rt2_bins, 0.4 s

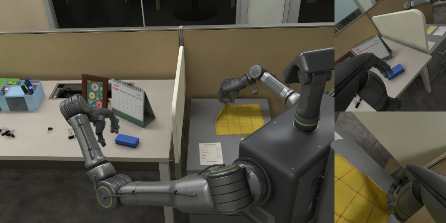R 771 -451 59, 28 4 -96, 65 73 22, 0, tips 20 49 129, 23 62 132, 8 52 88, -12 48 78, -26 47 71. L 725 268 292, -8 -3 -100, -45 90 1, 66, tips 18 -13 148, 28 -97 149, 8 -97 149, -12 -48 79, -25 -47 71. Camera -376 795 1307, 63 -48 -61, -64 -77 -7

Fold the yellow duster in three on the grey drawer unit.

0 107 99 109 140 118 127 254 130 133 124 129 123 124 128 128 124 128 128 125 129 128 125 128 127 128 128 128 128 107 128 128 128 128 128 128 128 128 128 128 128 128 128 128 128
